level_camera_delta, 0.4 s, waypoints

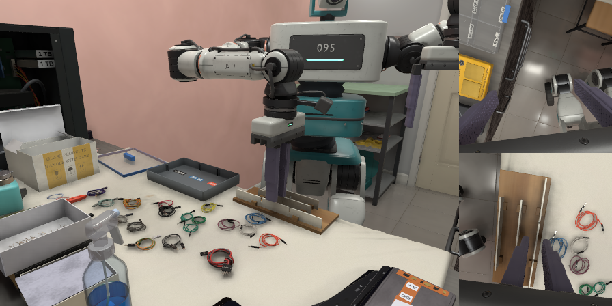R 99 280 592, 0 100 0, -65 0 -76, 22. L 489 150 685, 0 100 0, -97 0 24, 128. Camera 331, 0 31 95, 100 0 0

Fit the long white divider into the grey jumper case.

R500522499500500500500 L500500500
